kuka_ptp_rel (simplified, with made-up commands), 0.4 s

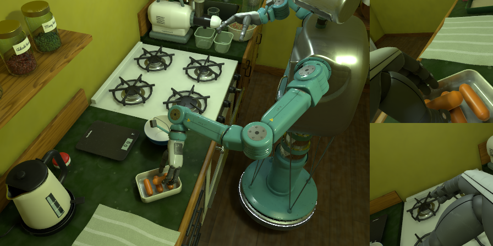R joints 120 25 -85 142 -131 89 -6, 393 33 321, 38 80 -46, 89 -46 -6, 96, tips 15 -12 123, 21 106 124, 4 106 125. L joints 66 67 -65 86 36 -105 152, 475 602 61, 35 32 -88, 63 -77 -3, 36, tips 15 -21 124, 21 -72 125, 4 -72 125. Torso joints 323. Camera 191 1178 982, 23 -66 -72, -95 -32 -1

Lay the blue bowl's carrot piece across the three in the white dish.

L: PTP_REL {A1 3.37, A2 2.77, A3 3.01, A4 6.42, A5 1.56, A6 -7.27, A7 -2.40}
L: GRIP(64.1)
L: SET_thumb({thumb_x -0.2, thumb_y 16.7, thumb_z 0.0})
L: SET_index({index_x 0.0, index_y -17.7, index_z 0.2})
L: SET_middle({middle_x 0.1, middle_y -16.8, middle_z 0.1})
